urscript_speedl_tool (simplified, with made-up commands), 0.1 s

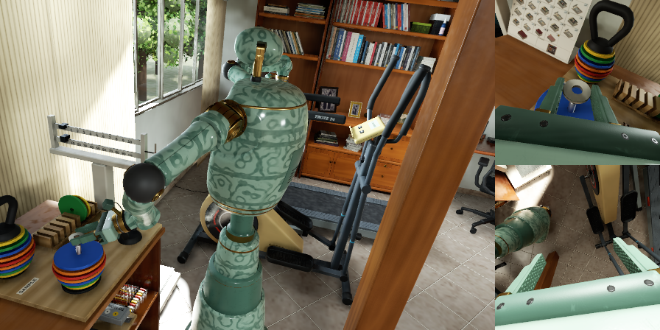R 214 388 1714, 0 100 0, 37 0 93, 110. L -439 655 795, -92 35 -19, -20 2 98, 43. Base. Camera 853, 5 41 91, 99 -12 0

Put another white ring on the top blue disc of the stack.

right: speedl(in_tool([0.000, 0.000, 0.000, 0.00, 0.00, 0.00]), a=5)
right: rq_move(0)
left: speedl(in_tool([-0.023, -0.001, 0.010, 0.00, 0.00, 0.00]), a=5)
left: rq_move(179)
set_base([0.000, 0.000, 0.00])
